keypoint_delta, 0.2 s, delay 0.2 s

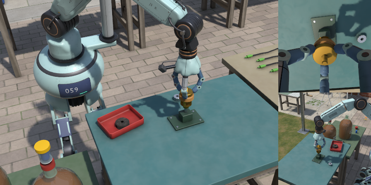R 132 729 974, 0 100 0, 27 0 96, 41, tips 0 -28 146, 25 14 146, -25 14 146. Camera 871, -3 60 80, 100 5 0

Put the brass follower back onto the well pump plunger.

R500499500499501496501501504t500499500i501501500m499501500
